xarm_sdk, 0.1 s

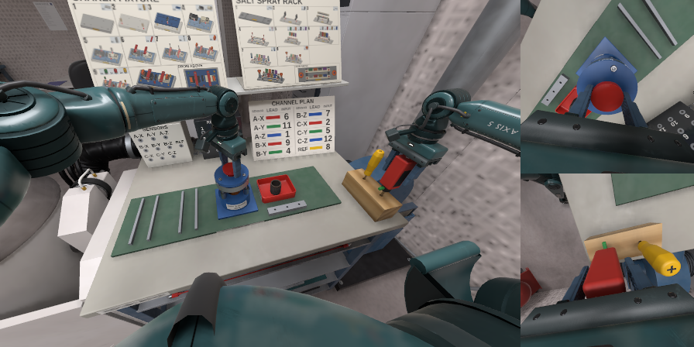R 381 -525 166, -2 2 -100, 100 1 -2, 62. L 535 -41 166, 2 1 -100, 87 49 2, 50. Base. Head -15 42. Camera 111 -22 520, 72 -19 -67, -26 -97 0
right.set_servo_cartesian([381.5, -524.8, 165.7, -178.8, -1.1, 90.4])
right.set_gripper_position(479)
left.set_servo_cartesian([535.0, -40.6, 166.1, 178.9, 0.1, 119.6])
left.set_gripper_position(386)
base.move(0.0, 0.0, 0.0)
head.move(-15.0, 42.0)

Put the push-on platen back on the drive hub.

right.set_servo_cartesian([381.0, -524.8, 166.1, -178.9, -1.0, 90.4])
left.set_servo_cartesian([534.8, -41.5, 168.4, 179.1, 0.2, 119.2])
left.set_gripper_position(309)
base.move(-0.1, -0.2, 0.0)
